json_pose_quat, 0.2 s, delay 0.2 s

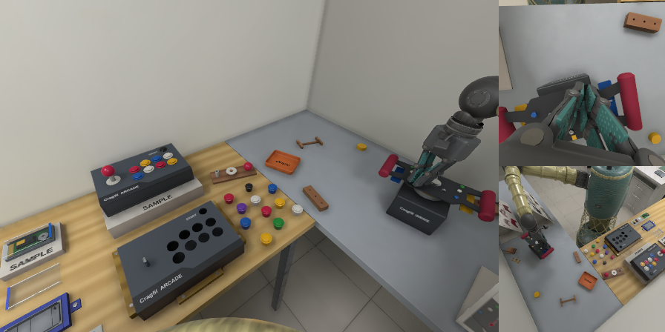R 708 -268 153, -7 10 -99, 80 60 1, 7. Base. Camera 130 28 575, 71 26 -65, 34 -94 0
{"arm": {"position": [0.708, -0.268, 0.153], "rotation": [0.054, -0.448, -0.892, -0.030], "gripper": 0.007}, "base": [0.000, 0.000, 0.000]}

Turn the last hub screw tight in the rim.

{"arm": {"position": [0.722, -0.265, 0.153], "rotation": [0.039, -0.760, -0.647, -0.049], "gripper": 0.004}}
